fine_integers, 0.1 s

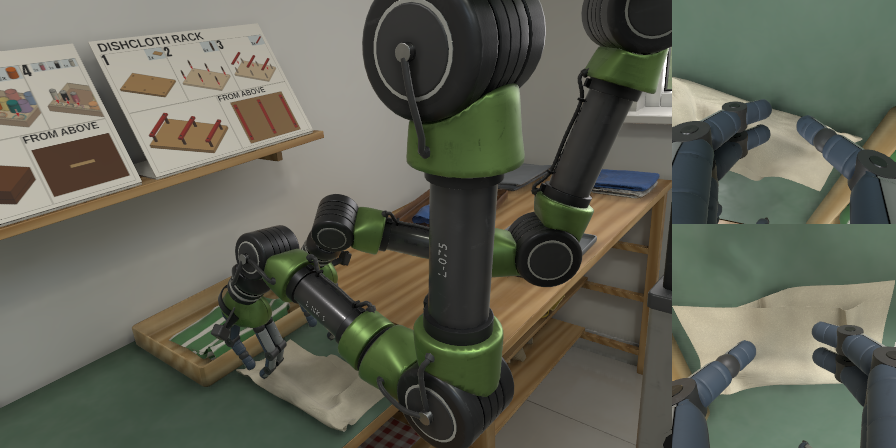R 501 82 104, 0 0 -100, -100 -4 0, 45, tips 0 -32 146, 12 31 147, -12 31 147. L 498 239 106, 1 -3 -100, 95 30 0, 20, tips 0 19 146, 12 -18 146, -12 -18 147. Base. Camera -198 627 635, 71 -62 -35, -69 -72 -12
50144,8198,10352,-22655,21747,-40,4529,0,-3177,14576,1152,3060,14693,-1151,3065,14657,49802,23864,10566,18424,25169,-303,2026,0,1910,14559,1151,-1837,14645,-1152,-1815,14659,0,0,0

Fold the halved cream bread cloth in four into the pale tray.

50148,8218,10347,-22656,21748,-43,4492,0,-3184,14571,1152,3071,14687,-1151,3110,14649,49687,24292,10574,18840,25068,-1,2068,0,1994,14600,1152,-1848,14640,-1151,-1826,14654,-5,12,0
